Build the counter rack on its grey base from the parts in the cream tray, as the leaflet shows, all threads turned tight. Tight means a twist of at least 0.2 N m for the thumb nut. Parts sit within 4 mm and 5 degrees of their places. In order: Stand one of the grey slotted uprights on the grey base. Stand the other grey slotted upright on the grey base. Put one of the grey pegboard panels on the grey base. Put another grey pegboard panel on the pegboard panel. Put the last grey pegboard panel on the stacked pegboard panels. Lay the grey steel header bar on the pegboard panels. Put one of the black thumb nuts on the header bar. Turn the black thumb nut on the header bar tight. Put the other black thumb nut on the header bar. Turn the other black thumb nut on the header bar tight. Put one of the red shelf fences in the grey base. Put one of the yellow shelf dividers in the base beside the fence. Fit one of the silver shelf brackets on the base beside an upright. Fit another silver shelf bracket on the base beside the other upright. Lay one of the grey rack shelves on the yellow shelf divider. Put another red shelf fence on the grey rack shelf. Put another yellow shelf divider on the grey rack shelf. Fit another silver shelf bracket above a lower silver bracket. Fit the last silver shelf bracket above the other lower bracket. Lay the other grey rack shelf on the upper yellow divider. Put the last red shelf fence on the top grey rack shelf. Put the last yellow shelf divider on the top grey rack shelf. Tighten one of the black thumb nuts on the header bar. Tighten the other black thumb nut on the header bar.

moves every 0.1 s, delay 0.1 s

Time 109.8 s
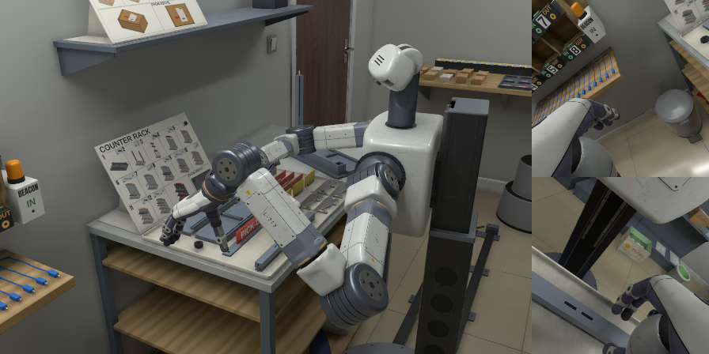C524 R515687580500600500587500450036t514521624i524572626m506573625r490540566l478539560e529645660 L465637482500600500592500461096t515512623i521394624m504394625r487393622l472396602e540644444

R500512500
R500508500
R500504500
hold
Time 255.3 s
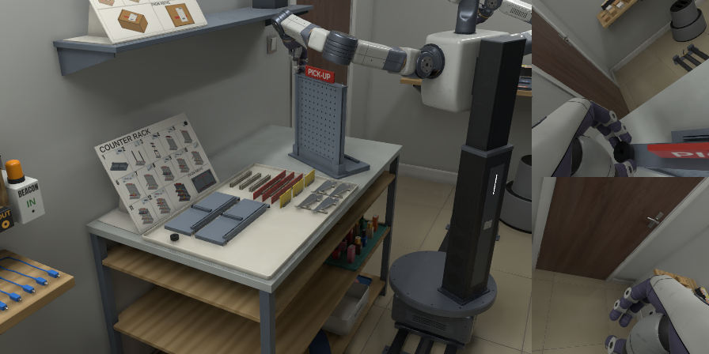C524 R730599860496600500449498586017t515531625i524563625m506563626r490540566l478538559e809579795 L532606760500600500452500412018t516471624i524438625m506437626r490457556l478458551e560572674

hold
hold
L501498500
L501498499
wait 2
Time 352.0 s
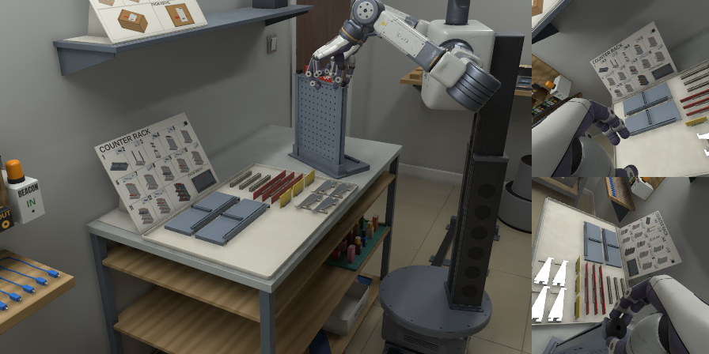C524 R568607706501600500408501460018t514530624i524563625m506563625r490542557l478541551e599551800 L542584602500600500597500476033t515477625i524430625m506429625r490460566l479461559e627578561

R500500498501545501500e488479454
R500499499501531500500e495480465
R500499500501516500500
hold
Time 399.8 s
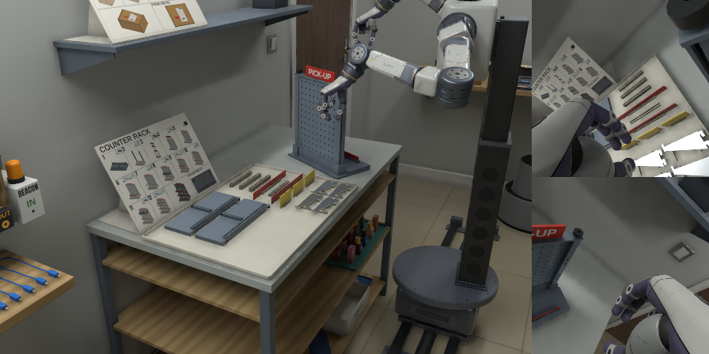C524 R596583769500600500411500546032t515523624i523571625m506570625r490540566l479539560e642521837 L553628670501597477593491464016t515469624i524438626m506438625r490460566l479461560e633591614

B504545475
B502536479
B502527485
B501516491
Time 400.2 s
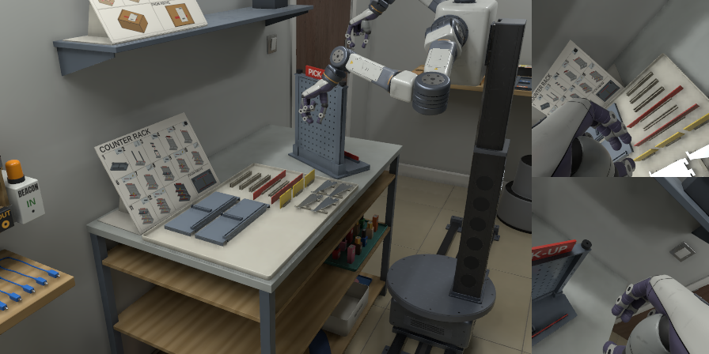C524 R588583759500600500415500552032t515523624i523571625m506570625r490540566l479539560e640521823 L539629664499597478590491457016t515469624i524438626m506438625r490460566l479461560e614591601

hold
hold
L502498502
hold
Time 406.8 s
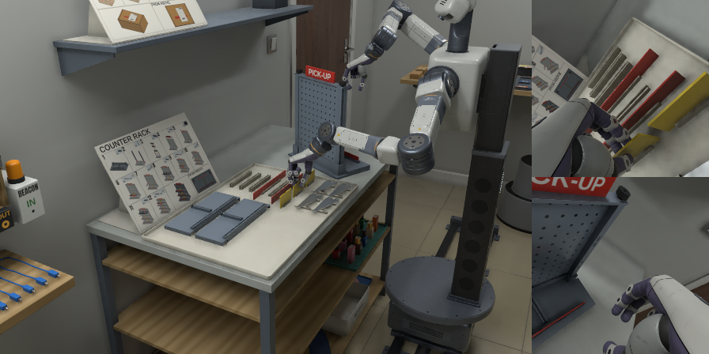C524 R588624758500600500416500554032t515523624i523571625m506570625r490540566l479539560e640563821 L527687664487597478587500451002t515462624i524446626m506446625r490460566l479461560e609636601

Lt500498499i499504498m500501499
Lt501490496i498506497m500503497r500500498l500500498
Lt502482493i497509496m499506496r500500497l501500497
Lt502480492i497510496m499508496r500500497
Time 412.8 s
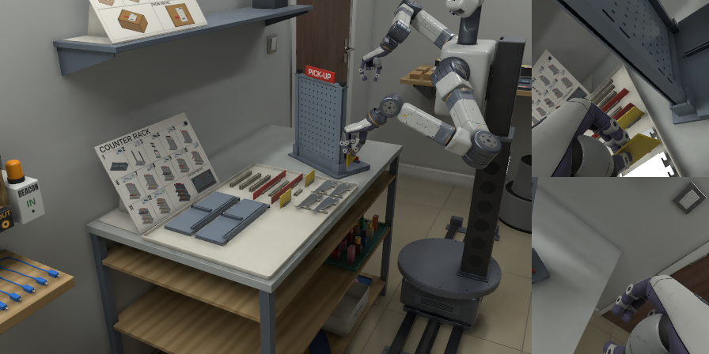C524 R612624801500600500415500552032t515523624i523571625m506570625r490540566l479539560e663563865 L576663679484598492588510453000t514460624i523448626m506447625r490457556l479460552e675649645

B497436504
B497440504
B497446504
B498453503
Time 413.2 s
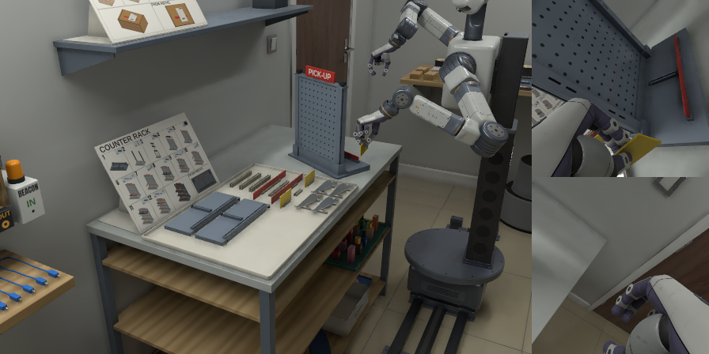C524 R626624824500600500414500551032t515523624i524571625m506570625r490540566l479539560e675563888 L591663702484598492588510454000t514460624i523448626m506447625r490457556l479460552e690649668

B498462502
B498470502
B499481501
B499491501
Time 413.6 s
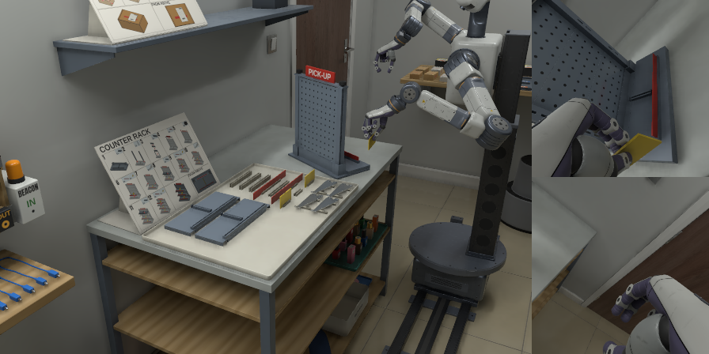C524 R634624838500600500414500550032t515523624i523571625m506570625r490540566l479539560e683563903 L601663716484598492589510455000t514460624i523448626m506447625r490457556l479460552e700649683

hold
hold
hold
hold
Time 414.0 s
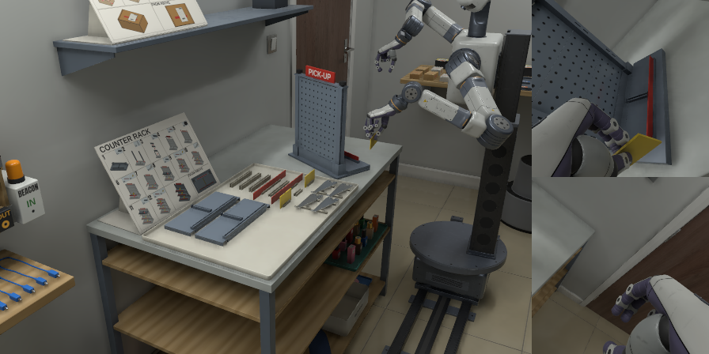C524 R635624839500600500413500550032t515523624i524571625m506570625r490540566l479539560e684563905 L602663717484598492589510455000t514460624i523448626m506447625r490457556l479460552e701649685

hold
hold
hold
L496501502500502500500
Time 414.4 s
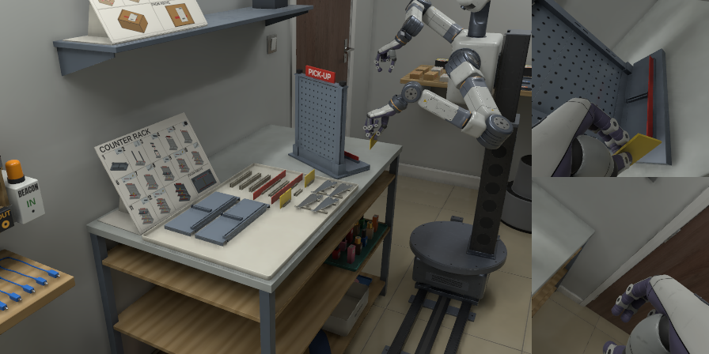C524 R635624840500600500413500550032t515523624i523571625m506570625r490540566l479539560e684563905 L602663718484598492589510455000t514460624i523448626m506447625r490457556l479460552e701649685

L492501506500504501500
L483503512499509502500
L473505518499512503500
L462509525498516502500
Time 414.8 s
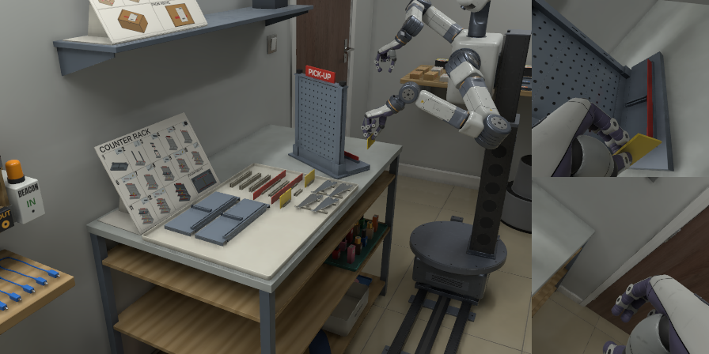C524 R635624840500600500413500550032t515523624i523571625m506570625r490540566l479539560e684563905 L599664720483598492586511450000t514460624i523448626m506447625r490457556l479460552e698649684

L455511529497517502500
L452513530496517502500
L452513530497516502500e445467495
L456512527497514502500
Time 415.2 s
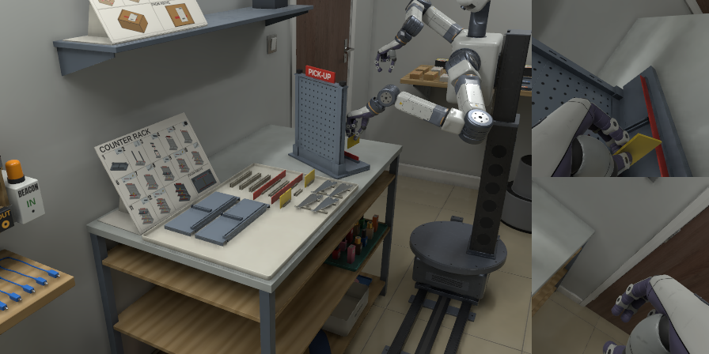C524 R635624840500600500413500550032t515523624i523571625m506570625r490540566l479539560e684563905 L582668731479597493572511432000t514460624i523448626m506447625r490457556l479460552e680642682

L461511523497512502500
L470512517498509501500
L478513512499506501500
L487514506500504501500
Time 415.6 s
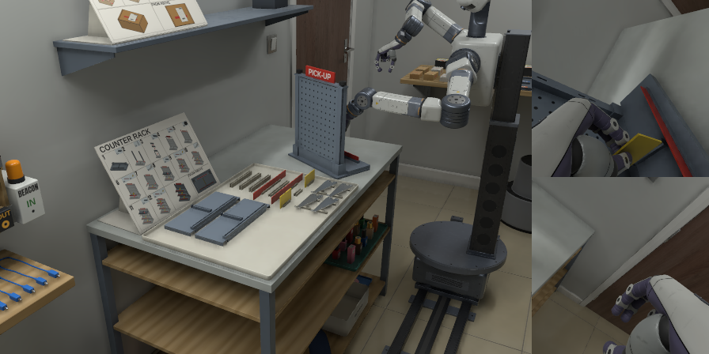C524 R635624840500600500413500550032t515523624i523571625m506570625r490540566l479539560e684563905 L566672740476597492560508420000t514460624i523448626m506447625r490457556l479460552e661627682

L493514503500502501500
L497512501
L499508501
L500504500
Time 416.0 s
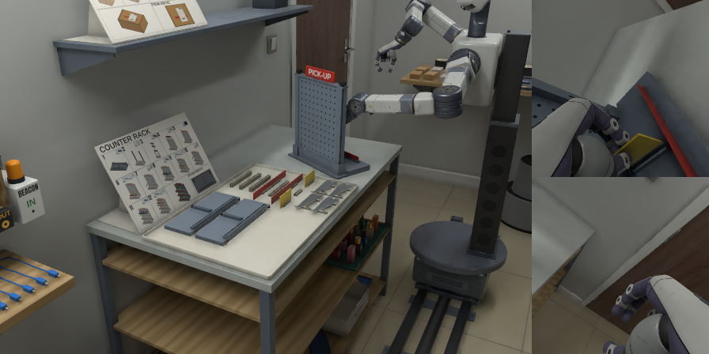C524 R635624840500600500413500550032t515523624i523571625m506570625r490540566l479539560e684563905 L563678741475597493557508418000t514460624i523448626m506447625r490457556l479460552e656620683

L500502500
hold
hold
hold
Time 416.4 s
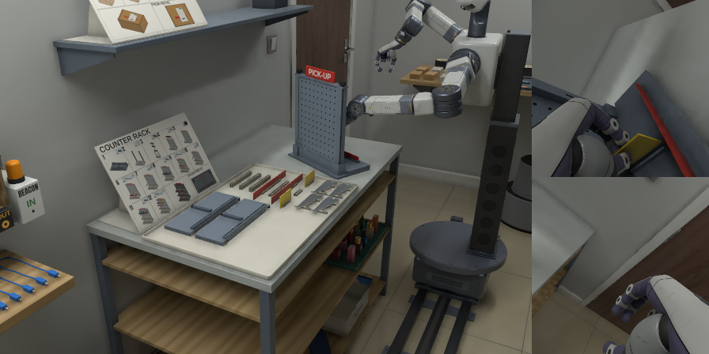C524 R635624840500600500413500550032t515523624i523571625m506570625r490540566l479539560e684563905 L563679741475597493557509418000t514460624i523448626m506447625r490457556l479460552e655620683

L501500501499500501500
L502500501498500504500
L502501501498499505500e506504498
L501502500498499503500
L500503500
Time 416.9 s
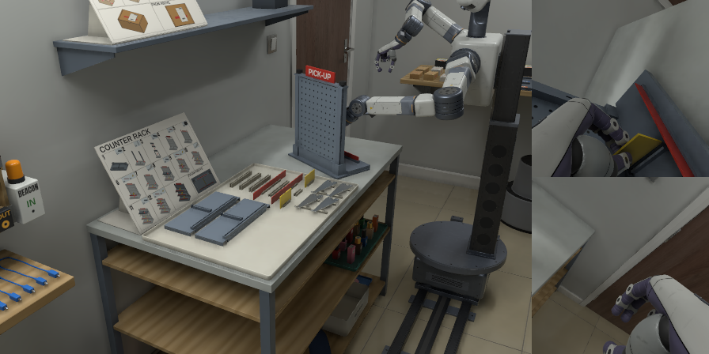C524 R635624840500600500413500550032t515523624i524571625m506570625r490540566l479539560e684563905 L563679742471595491557509418000t514460624i523448626m506447625r490457556l479460552e657622682

L500505500
L501505500
L501503501
L501502501
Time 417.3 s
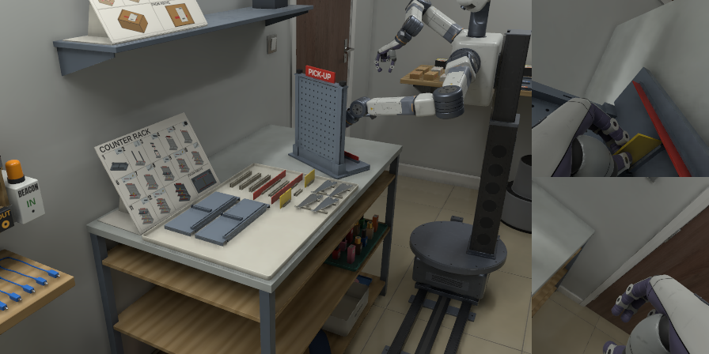C524 R635624840500600500413500550032t515523624i524571625m506570625r490540566l479539560e684563905 L563681742471595490557509418000t514460624i523448626m506447625r490457556l479460552e657621682

L500501500501500499500
L499501499502500498500
L498501499502500497500
L498502499502500497500
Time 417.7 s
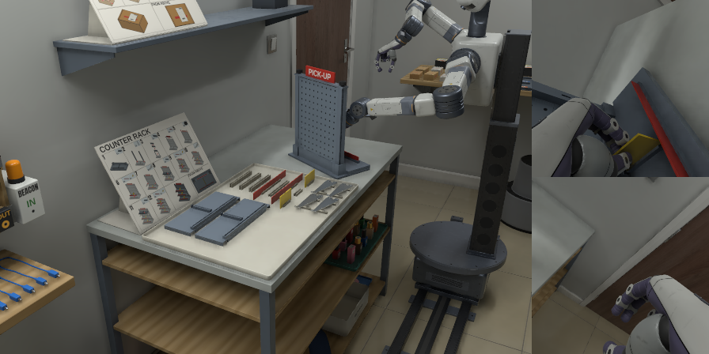C524 R635624840500600500413500550032t515523624i524571625m506570625r490540566l479539560e684563905 L563681742472595491557509418000t514460624i523448626m506447625r490457556l479460552e656620682

L499504499
L500505500
L501506500
L500504500
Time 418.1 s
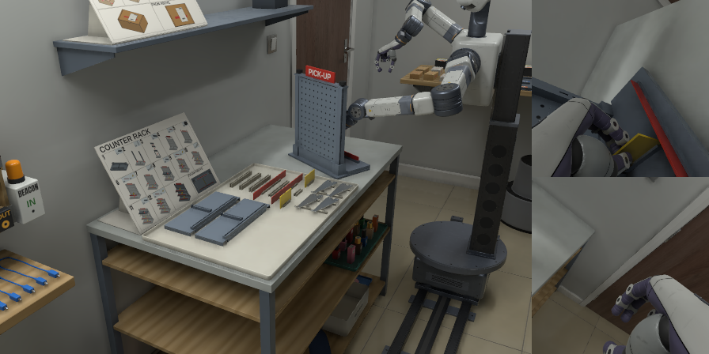C524 R635624840500600500413500550032t515523624i524571625m506570625r490540566l479539560e684563905 L563683742474596493557509419000t514460624i523448626m506447625r490457556l479460552e655618683

hold
hold
hold
Lt501491497i499505498m500504498l500501501
Lt500501500i500501500m500501500l500500501
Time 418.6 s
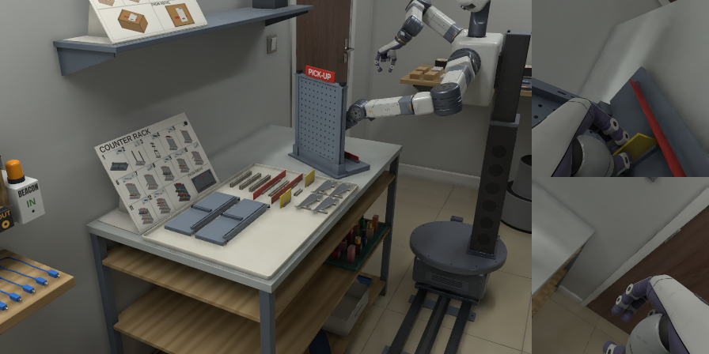C524 R635624840500600500413500550032t515523624i524571625m506570625r490540566l479539560e684563905 L563683742474596493557509419000t514460624i523448626m506447625r490457556l479460552e655618683

Lt500502500i500498500m500498500l500499500
Lt500504500i500496500m500496500l500499500
Lt500506500i500493499m500493500r500501502l501500501
Lt501506500i500491499r500503504l501502503
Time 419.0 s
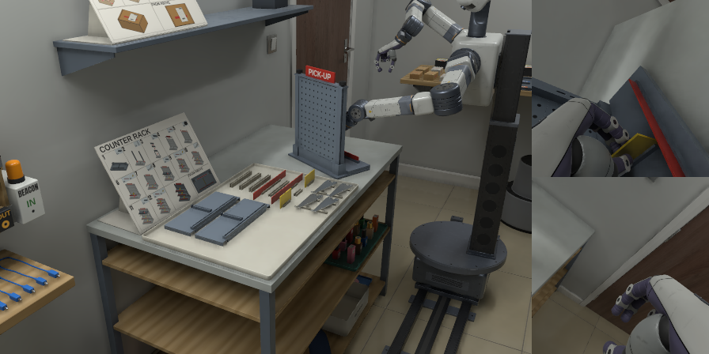C524 R635624840500600500413500550032t515523624i523571625m506570625r490540566l479539560e684563905 L563684742474596493557509419004t514464624i524445626m506444625r490457556l478459553e655618683

Lt501502500i500494500r500502506l501502503
Li500498500r500501503l501502503
Lr500500502l500500502
Lr500500502l500500502
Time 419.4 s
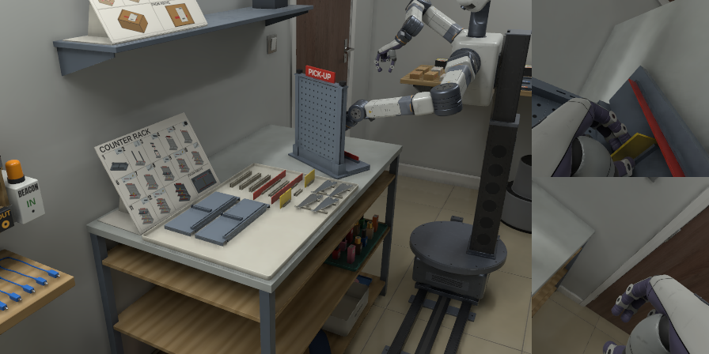C524 R635624840500600500413500550032t515523624i523571625m506570625r490540566l479539560e684563905 L563684742474596493557509419013t515467624i524439625m506439625r490460561l479462556e655618683

hold
Lr500500502l500500502
Lr500500502
Lr500500502l500499501
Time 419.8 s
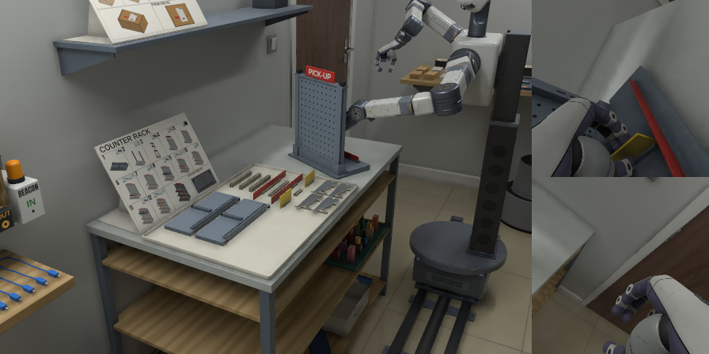C524 R635624840500600500413500550032t515523624i524571625m506570625r490540566l479539560e684563905 L563684742474596493557509419013t515467624i524439625m506439625r490460563l479462559e655618683

Lr500500502
hold
L500499500t500509500i500491500m500491500
L500497500t500515500i500485500m500485500
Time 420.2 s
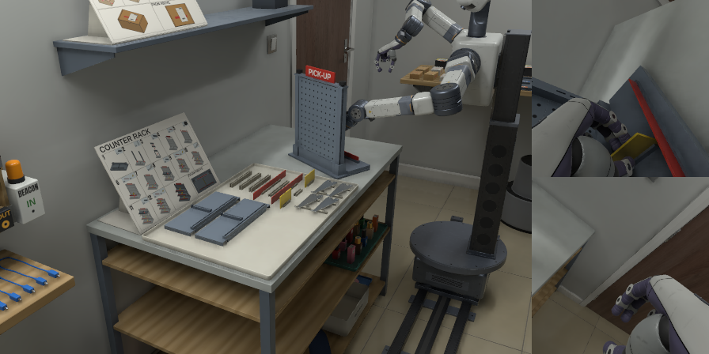C524 R635624840500600500413500550032t515523624i523571625m506570625r490540566l479539560e684563905 L563684742474596493557509419013t515467624i524439625m506439625r490460566l478461559e655618683

L500494500
L500489500
L501483500
R501500501 L503478500500501500500
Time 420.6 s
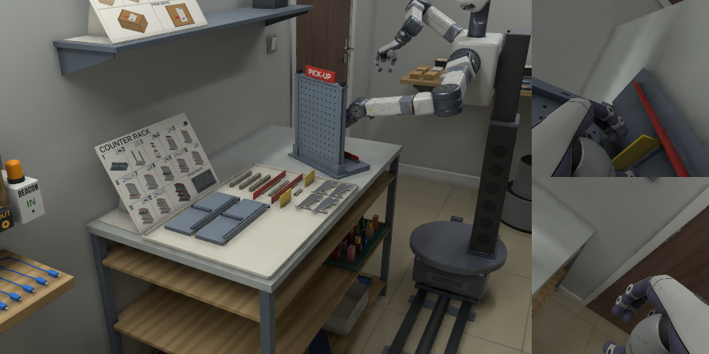C524 R635624840500600500413500550032t515523624i524571625m506570625r490540566l479539560e684563905 L563681741474596493557509419042t515482624i524424625m506425625r490460566l478461559e655619683

R503499503500499500500 L507474499499503499500
R505497508500498499500 L513471498499505499500
R508496512499497498500 L520468497498508498500
R511495517499497498500 L527464496497510497500
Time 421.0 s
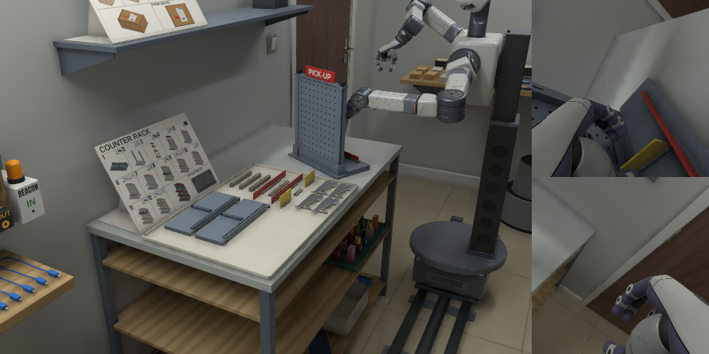C524 R636624841501600500413501549032t515523624i523571625m506570625r490540566l479539560e685563906 L566670741475596493554508416043t515482624i524424625m506424625r490460566l478461559e659624682

R514495520499496498500 L532461496497513496500
R515494522500496497500 L535460497497514496500
R516493523499495497500 L537460497496516496500
R516493525499495497500 L538461497496517495500
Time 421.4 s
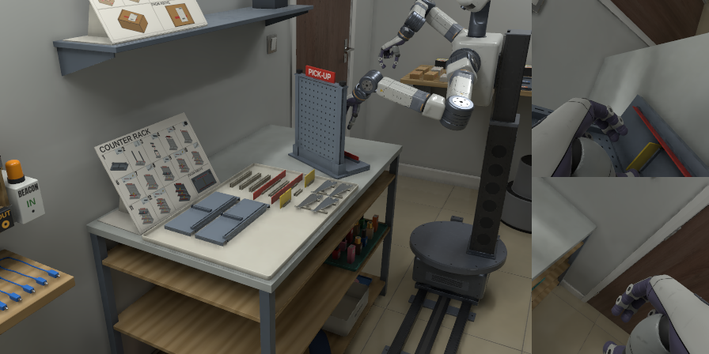C524 R642622849504600499410504544032t515523624i523571625m506570625r490540566l479539560e692564915 L579655739477597493539502408043t515482624i524424625m506424625r490460566l478461559e664630681

R516494526499494497500 L538462497496517494500
R516494527500494497500e531507524 L538464499496517494500
R516494527500494497500e532507522 L537467499496518494500
R515494525500494497500 L534473500497517494500
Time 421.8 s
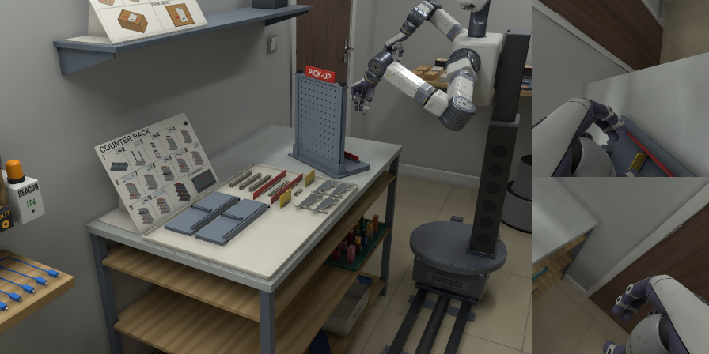C524 R648619860508600498407508536032t515523624i523571625m506570625r490540566l479539560e704568925 L594641738482598492517495402043t515482624i524424625m506424625r490460566l478461559e665631681

R512495520499495497500 L527479500498514495500
R508497514500496498500 L519486501499510497500
R504498509 L511492501499506498500
R502499504500499499500 L505497501499503498500
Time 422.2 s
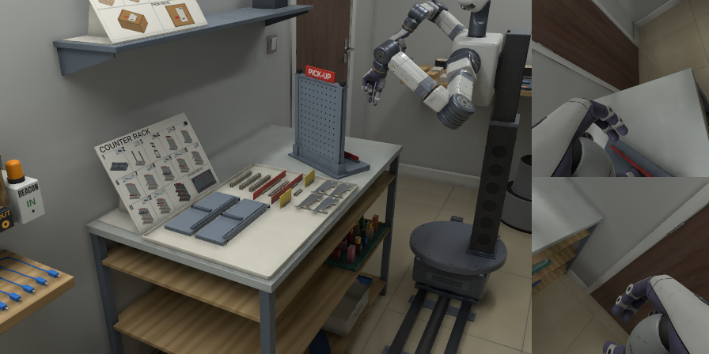C524 R653617867511599498405511530032t515523624i523571625m506570625r490540566l479539560e714571932 L604633738485599493499492400043t515482624i524424625m506424625r490460566l478461559e663629681

L501499500
hold
hold
hold
R500498500 L500498500e501495499
